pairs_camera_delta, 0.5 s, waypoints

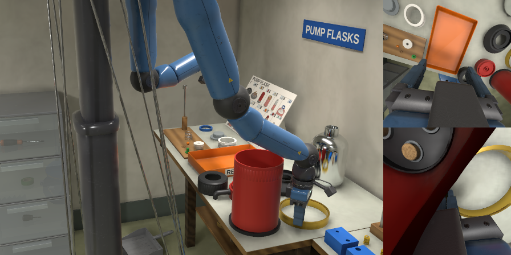R 338 294 1353, -1 94 33, 44 -29 85, 7. L 127 -90 1702, 14 91 40, 46 30 -84, 94. Base. Camera 735, 2 -94 -33

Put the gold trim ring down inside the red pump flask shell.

R: position x=+10 y=-62 z=-17 rotation rx=+0.0 ry=-1.4 rz=-0.5 grip=-7 | L: position x=-1 y=+3 z=-49 rotation rx=+0.8 ry=+9.3 rz=-0.3 grip=-9 | base forward=+0 left=+0 turn_left=+0.0
